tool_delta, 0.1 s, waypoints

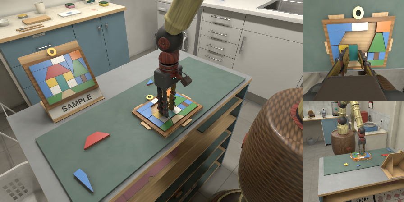R 44 496 559, 0 100 1, 73 0 68, 32. Camera 545, -2 63 77, 100 4 0

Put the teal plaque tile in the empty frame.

R499501500500500501504
